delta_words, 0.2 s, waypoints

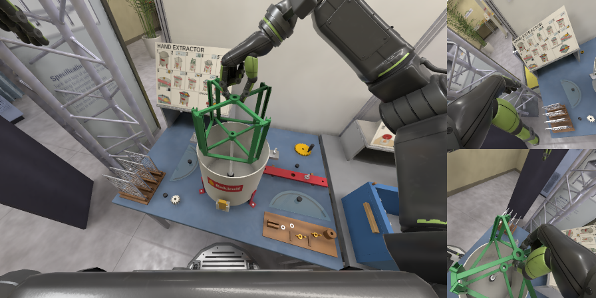R 30 207 345, -5 98 -19, -98 -1 19, 9, tips 16 30 124, 15 63 125, 6 45 63, -10 43 56, -22 42 51. L -362 85 294, 0 100 -1, 0 -1 -100, 96, tips 15 12 123, 21 -106 124, 4 -106 125, -13 -107 122, -28 -104 102. Base. Camera 1397, 0 77 64, 100 0 0

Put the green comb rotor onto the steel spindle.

R down 6 away 1 cw 1 close 9t503523492i504478491m500500500r500499500l501499500 L right 0 tipaway 0 B500500500
